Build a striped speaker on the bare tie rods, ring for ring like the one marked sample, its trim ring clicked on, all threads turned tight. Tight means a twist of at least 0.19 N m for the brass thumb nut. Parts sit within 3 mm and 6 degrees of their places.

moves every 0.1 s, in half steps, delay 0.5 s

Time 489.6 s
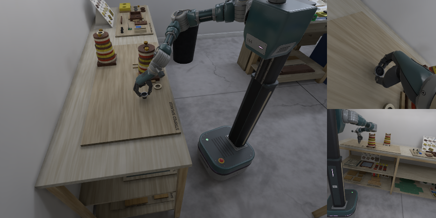C545 R471667446500600498401500483033t515524624i523572625m505572625r490543555l478542550e526597526

hold
R502500498
R502502498t501516496i499491498m500493498
R502502498t500506499i500497499m500497499
Rt500499500i500501500m500501500
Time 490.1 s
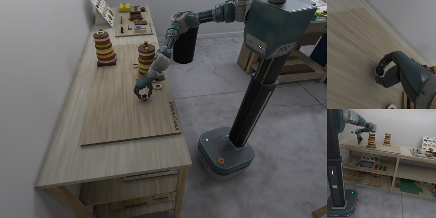C545 R471670446500600500401500483033t515524624i523572625m505572625r490543555l478542550e526598525

Rt500499500i500501500
Rt500498500i499502500m500502500
Rt500498500i499502500m500502500
Rt500496500i500504500m500504500
Ri500503500m500503500
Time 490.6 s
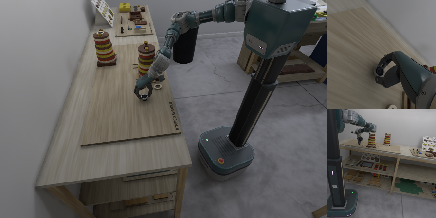C545 R471670446500600500401500483034t515523624i524572625m506572625r490543555l478542550e526598524

Ri501501500m500501500r500498504l500498504
Rl500499503
Rr500498507l501498506
Rl501499502
Rr500500502l501498503
R502500498r500500502l501499503
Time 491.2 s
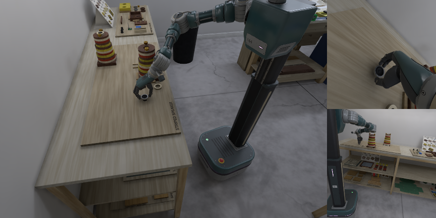C545 R471670446500600500401500483044t515518624i523577625m506577625r490543555l478542550e526598524

Rm500501500r500500502
R502502498
Rr500500502
R504504501l500501501
R504504501t500503500i500497500m500497500r500499501
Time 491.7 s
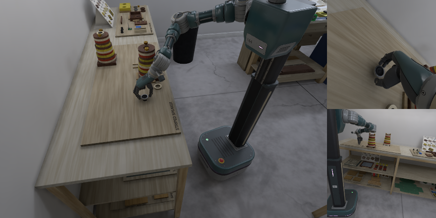C545 R471670446500600500401500483045t515517624i524577625m506576625r490541563l479539556e526598524

Rt500505500i500495500m500495500
Rt500505500i500495500
Rt500505500i500495500m500495500
Rt501500500i500499500m500498500
Rt501508498i499496499m500497499r500500499l500500499
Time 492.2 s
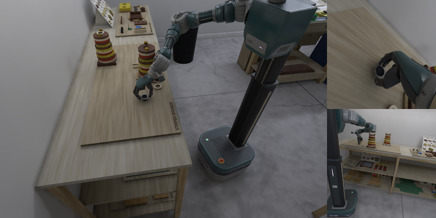C545 R471671446500600500401500483045t515517624i524577625m506577625r490541565l479539559e526599524

Rt502518496i499492498m500493498r500500497l500500497
Rt502524494i499489498m500490497
Rr500500497l501501497
R502498498t501523494i498487497m500489496r500500497l501501498
Rt501522494l501501498
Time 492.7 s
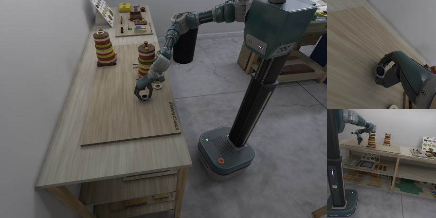C545 R471671446500600500401500483037t515520625i524572626m506572625r490540566l479539559e526599524

Rr500500497l500500498
hold
Rr500501497l500500498
hold
hold
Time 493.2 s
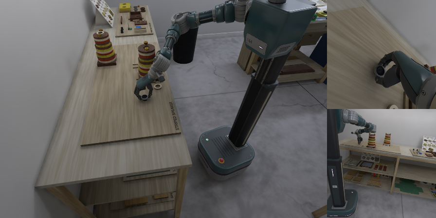C545 R471672446500600500401500483034t515523624i524572626m506571625r490540562l479540556e526599524

Ri499488497r500501498l500501498
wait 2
R502490498r499502499
R502478498e496484501
R502466498
R504462501
R504474499
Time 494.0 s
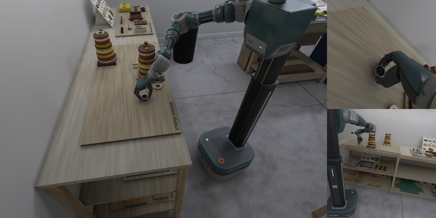C545 R471671446500600500401500483033t515523624i524571625m506571625r490541556l478541551e526599524

R502488498
hold
R502498498
R504494501
R505470509
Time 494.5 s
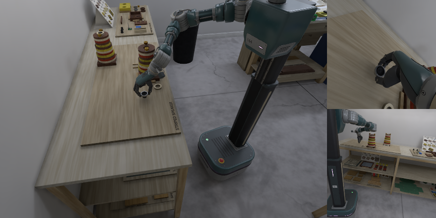C545 R471665446500600500401500483033t515523624i524571625m506571625r490543556l478541551e525596525

R504440517
R502420525500502500500
R504414527e504458531
R504410529e504454529
R504408527e508458531
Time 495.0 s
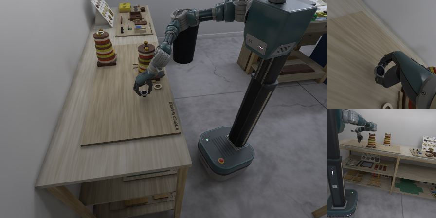C545 R471664446500600500401500483033t515523624i524571625m506571625r490543556l478541551e525595526

R504410527e508462527
R504410527500502500500t503523494m499490497
R504410529
R506410531
R504416539
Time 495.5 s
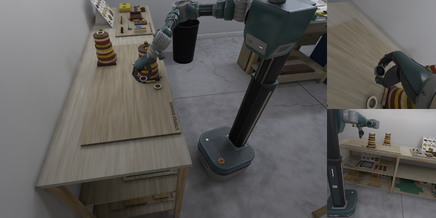C545 R472642453500600500401500484033t515523624i524571625m506571625r490543556l478541551e526586533

R505424551502502500500
R507442566e528478545
R507460576e537482554
R506478584
R508492586500500498500
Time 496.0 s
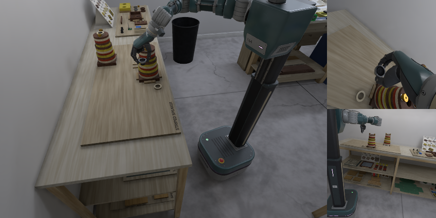C545 R472619461499600499401499485033t515523624i524571625m505571625r490543556l478541551e529577541

R507498588500502498500
R508500586
R506502584
R507510578
R506522555
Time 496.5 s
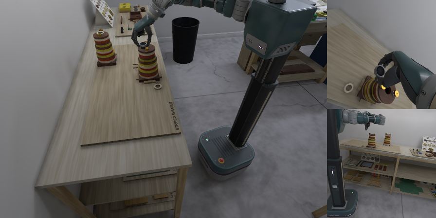C545 R473608481499600500401499485033t515523624i524571625m505571625r490543556l478541551e537572554

R506532531
R502538512
R502538502
R502524498
hold
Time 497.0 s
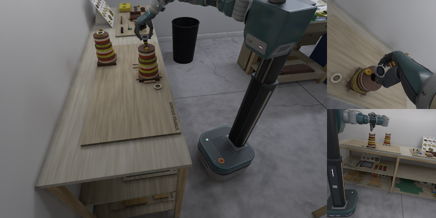C545 R474609503500600500401500486033t515523624i524571625m505571625r490543556l478541551e550574567

hold
hold
hold
R504508501
R504518501
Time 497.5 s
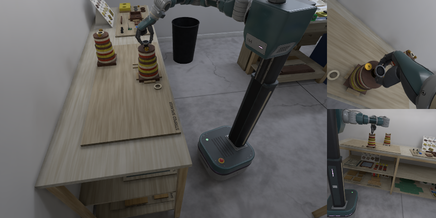C545 R474618506500600500401500486033t515523624i524571625m505571625r490543556l478541551e554576570

R504520501
R502516498
R502514498
R504514499t501517496i498491498m501493498
R504508499t500506499i499497499m500497499
Rt500499500i500501500m500501500
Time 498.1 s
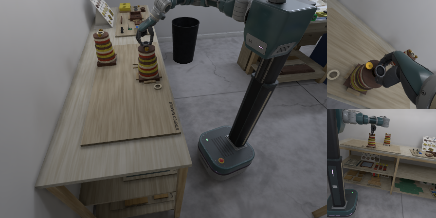C545 R474620506500600500401500486033t515523624i524571625m505571625r490543556l478541551e554576570

Rm499501500
Rt500498500i500501500m500502500
Ri500501500
Rt500496500i500502500m500502500
Rt500493500i500505500m500504500r500498504l500500502
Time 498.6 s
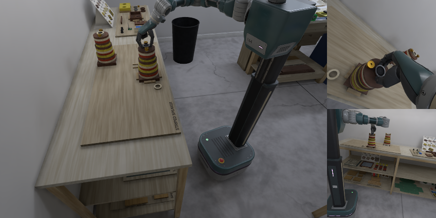C545 R474623506500600500401500486035t515522624i524572625m506572625r490543556l478541551e554577570

Rt500492500i500505500r500499504l500499503
Rt500493500i500505500m501502500r500498507l501498506
Rt500495500
Rr500500504l500500503
Ri499501500r500500502l500500502
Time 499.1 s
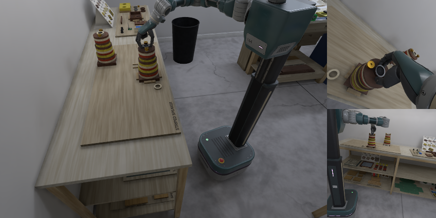C545 R474623506500600500401500486039t515520624i524575625m506575625r490543556l478541551e554577570

Rt500501500i499499500r500499503l500500503
Rt500506500i500498500m500498500r500499502l501499502
R502494498t501513499i500494500m500495499r500500499l501500499
R505470495t501520497i500491499m500492498r500500497
R508442487i499492499r500500498
R525436455500502502500t500504500i500499500m499500500
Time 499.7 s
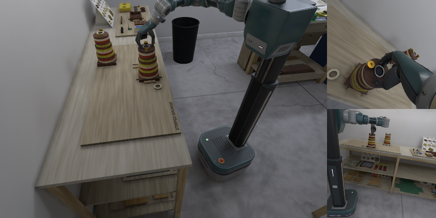C545 R474623506500600500401500486051t515513624i524580625m506577625r490541564l478540558e554577570

R540450423500504500500t499486503i500509501m500510502r500500502l500500501
R551474400500506500500t499477503i501514501m500515502l500500502
R554500393500506500500t500480501i500512500m500513501r500500502
R551536400500506500500m500507500
R542566417500506500500i500502500r500500501e458502457
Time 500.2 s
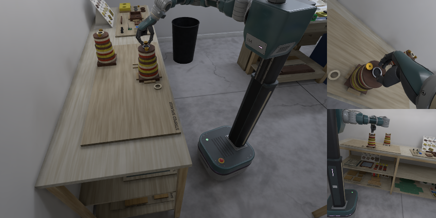C545 R475616504500600500401500487024t516532622i523571625m506570623r490540563l479539557e554576570

R530594448500506500500
R516610472500506500500
R510624489500506500500
R505622495498504500500
R502618498498504500500e496536487
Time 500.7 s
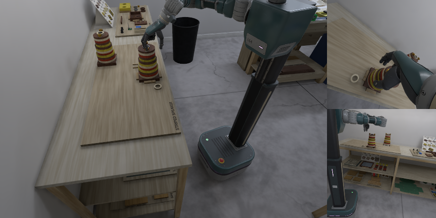C545 R487616479500600500400500492062t515509624i523586625m506586625r490540566l479539559e542576559

R502608498500504500500
R502588498
R504566499
R504534499
hold
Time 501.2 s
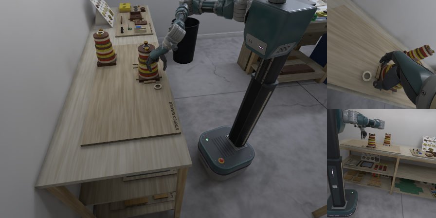C545 R490647474500600500400500497063t515508624i524586626m506586625r490540566l479539559e537584553

hold
hold
R500514498
R500530500
R502536500
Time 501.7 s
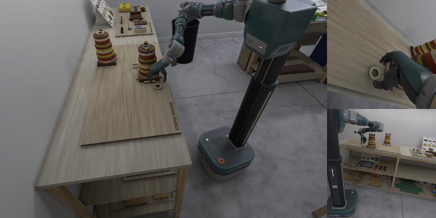C545 R490664474500600500400500498063t515508624i524586626m506586625r490540566l479539559e536592550

R502530498t500504500i500498500m500497500
R503526496t500506500i500492500m500492500
R502522498i500489500m500489500
R502514500t500505500i500495500m500495500
Rt500504500i500496500m500496500
Rt500504500
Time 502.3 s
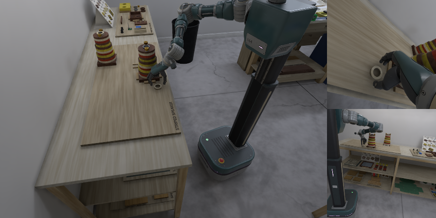C545 R490669474500600500400500498063t515508624i524586626m506586625r490540566l479539559e536594549

Rt499504500
Rt500506499i500496499m500497499
Rt501520496i499490498m500490497r500500497l500500498
R502498498t502530492i498485496m500485495
R502490498t502526494i499487497m500487496r500500497l501500497
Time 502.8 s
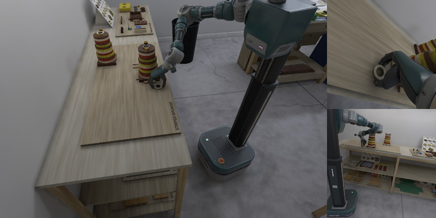C545 R490674474500600500400500498046t516515624i524576626m506576625r490540566l479539559e536596548

R502478498t502522495i499488498m500488497r500500497
R502466498t501514498i499492499m500492499r500500497l501501498
R504462499t501509499i499495500m500495500r500500497l501500498e499480506
R502474500t501506500i499497500m500496500r500500497l500500498
R502490498t501505500i499498500m500497499l500500498
Rt501504500m500498499r500501499
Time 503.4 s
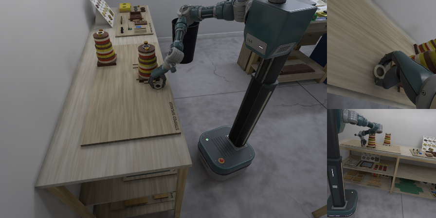C545 R490674474500600500400500498041t515518624i524574625m506574625r490540563l479539557e536596548

Rt500504500i500499500r500502500l500501500
R502492498t500503500m500499500r500501502l500500502
R504464501
R504428501r500500502l500499502
R502396500500498500500r500500502
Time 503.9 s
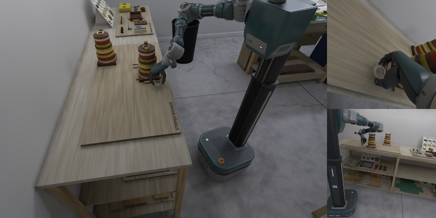C545 R490667474500600500400500498043t515516625i524574625m506574626r490540559l479540554e536593550

R502374498500496500500l501500501e505450519
R502366500500494500500e507446519
R502366502502494500500l501500501e508450517
R496370514502494500500r500500501l500500501e512456518
R485378530500494500500e519460525
